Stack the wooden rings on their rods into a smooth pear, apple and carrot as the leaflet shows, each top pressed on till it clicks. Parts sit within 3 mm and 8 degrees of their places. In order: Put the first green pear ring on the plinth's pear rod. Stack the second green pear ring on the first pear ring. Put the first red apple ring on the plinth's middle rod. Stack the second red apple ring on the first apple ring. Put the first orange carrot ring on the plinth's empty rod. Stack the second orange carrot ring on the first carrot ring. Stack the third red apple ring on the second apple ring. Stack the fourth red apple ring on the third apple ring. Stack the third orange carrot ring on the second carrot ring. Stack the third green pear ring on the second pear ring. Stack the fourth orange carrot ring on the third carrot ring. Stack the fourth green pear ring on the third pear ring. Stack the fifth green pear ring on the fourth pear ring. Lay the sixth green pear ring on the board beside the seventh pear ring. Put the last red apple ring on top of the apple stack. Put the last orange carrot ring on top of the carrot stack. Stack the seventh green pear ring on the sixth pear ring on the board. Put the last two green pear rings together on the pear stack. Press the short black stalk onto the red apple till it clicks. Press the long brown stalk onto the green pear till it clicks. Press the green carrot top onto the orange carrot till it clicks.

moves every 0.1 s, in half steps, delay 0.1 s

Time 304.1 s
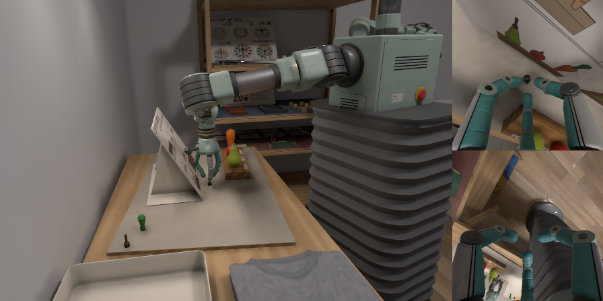C518 R639548604500600500530500405035t500474632i522513632m478513633e708499609 L479620529500600500404500530026t500521646i518490647m482489646e480533463

L502522497
hold
hold
hold
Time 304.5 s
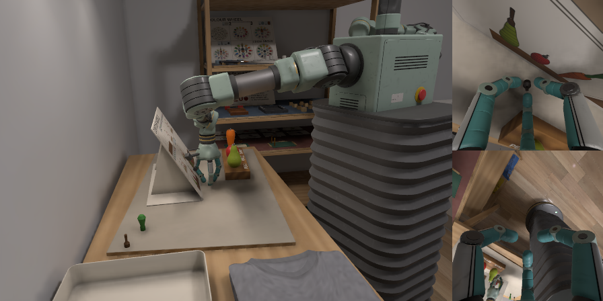C518 R639548604500600500530500405035t500474632i522513632m478513633e708499609 L479624529500600500404500530026t500521646i518490647m482489646e480535465

Lt500496500i496502500m503502500
Lt500495500m504502500
Li495502500
Lt500495500i495503500m504503500
Lt500495500i495503500m504503500
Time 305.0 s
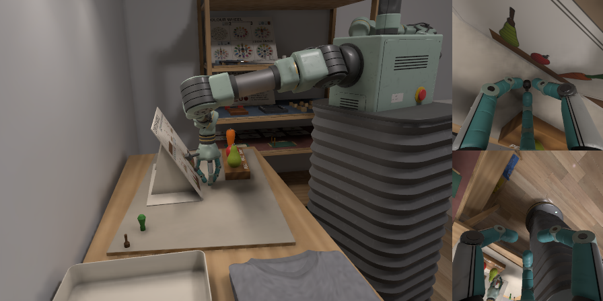C518 R639548604500600500530500405035t500474632i522513632m478513633e708499609 L479624529500600500404500530018t500517646i515491647m485491646e480535465

Lt500495500i495503500m504503500
Lt500495500i495503500m504502500
Lt500495500i495503500m504502500
Lt500495500i495503500m504502500
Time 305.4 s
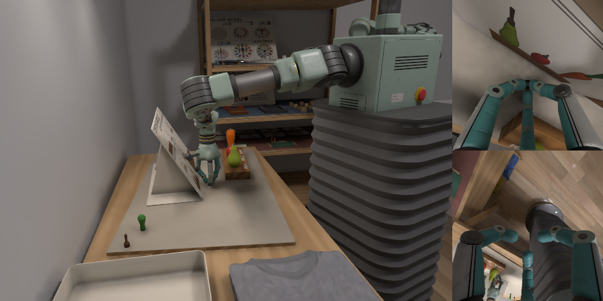C518 R639548604500600500530500405035t500474632i522513632m478513633e708499609 L479624529500600500404500530007t500511647i509494647m489494647e480535465

Lt500501500i499501499m505503500
L503498499t500501500m506503500
Lt500497499i496502498m503502498
Lt500493498i493504497m504502497
